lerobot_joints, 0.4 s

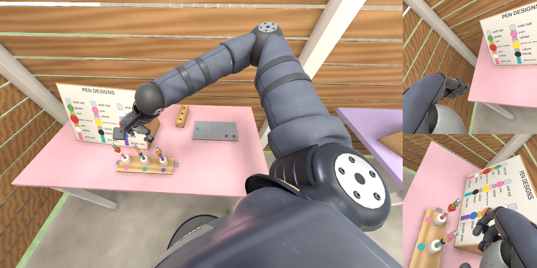R joints 106 33 -107 120 63 -57 66, 477 -22 230, 1 0 -100, 84 54 1, 28, tips 16 17 106, 16 77 108, 7 43 74, -10 40 66, -22 39 60. L joints 99 76 -57 116 87 -99 38, 444 353 442, 0 0 -100, -100 0 0, 96, tips 15 12 123, 21 -106 124, 4 -106 125, -13 -107 122, -28 -104 102. Torso joints 720. Base. Head -34 52. Camera 112 -42 625, 51 -35 -79, -56 -83 0
{"right_j1.pos": 106.0, "right_j2.pos": 33.3, "right_j3.pos": -106.8, "right_j4.pos": 120.5, "right_j5.pos": 63.1, "right_j6.pos": -56.5, "right_j7.pos": 65.6, "right_grip.pos": 29, "right_thumb_x.pos": 16.3, "right_thumb_y.pos": 17.2, "right_thumb_z.pos": 106.5, "right_index_x.pos": 16.0, "right_index_y.pos": 76.9, "right_index_z.pos": 107.9, "right_middle_x.pos": 6.5, "right_middle_y.pos": 43.0, "right_middle_z.pos": 74.3, "right_ring_x.pos": -10.1, "right_ring_y.pos": 39.8, "right_ring_z.pos": 65.8, "right_little_x.pos": -21.6, "right_little_y.pos": 39.4, "right_little_z.pos": 59.7, "left_j1.pos": 99.3, "left_j2.pos": 75.8, "left_j3.pos": -56.6, "left_j4.pos": 115.7, "left_j5.pos": 86.9, "left_j6.pos": -98.6, "left_j7.pos": 37.8, "left_grip.pos": 100, "left_thumb_x.pos": 15.1, "left_thumb_y.pos": 12.0, "left_thumb_z.pos": 123.1, "left_index_x.pos": 21.1, "left_index_y.pos": -105.7, "left_index_z.pos": 124.2, "left_middle_x.pos": 4.0, "left_middle_y.pos": -106.2, "left_middle_z.pos": 125.3, "left_ring_x.pos": -12.5, "left_ring_y.pos": -106.9, "left_ring_z.pos": 121.5, "left_little_x.pos": -28.1, "left_little_y.pos": -104.4, "left_little_z.pos": 102.2, "t1.pos": 720.2, "forward.pos": 0.0, "left.pos": 0.0, "turn_left.pos": 0.0, "pan.pos": -34.1, "tilt.pos": 51.8}

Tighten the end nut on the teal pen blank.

{"right_j1.pos": 108.3, "right_j2.pos": 36.3, "right_j3.pos": -105.7, "right_j4.pos": 123.6, "right_j5.pos": 66.6, "right_j6.pos": -57.9, "right_j7.pos": 64.1, "right_grip.pos": 29, "right_thumb_x.pos": 15.9, "right_thumb_y.pos": 17.0, "right_thumb_z.pos": 106.3, "right_index_x.pos": 15.8, "right_index_y.pos": 76.9, "right_index_z.pos": 107.9, "right_middle_x.pos": 6.5, "right_middle_y.pos": 43.1, "right_middle_z.pos": 74.5, "right_ring_x.pos": -10.1, "right_ring_y.pos": 39.7, "right_ring_z.pos": 65.7, "right_little_x.pos": -20.9, "right_little_y.pos": 39.4, "right_little_z.pos": 59.1, "left_j1.pos": 99.4, "left_j2.pos": 75.7, "left_j3.pos": -56.6, "left_j4.pos": 115.7, "left_j5.pos": 86.9, "left_j6.pos": -98.7, "left_j7.pos": 37.9, "left_grip.pos": 100, "left_thumb_x.pos": 15.1, "left_thumb_y.pos": 12.0, "left_thumb_z.pos": 123.1, "left_index_x.pos": 21.1, "left_index_y.pos": -105.7, "left_index_z.pos": 124.2, "left_middle_x.pos": 4.0, "left_middle_y.pos": -106.2, "left_middle_z.pos": 125.3, "left_ring_x.pos": -12.5, "left_ring_y.pos": -106.9, "left_ring_z.pos": 121.5, "left_little_x.pos": -28.1, "left_little_y.pos": -104.4, "left_little_z.pos": 102.2, "t1.pos": 720.1, "forward.pos": 0.0, "left.pos": 0.0, "turn_left.pos": 0.0, "pan.pos": -34.1, "tilt.pos": 51.8}
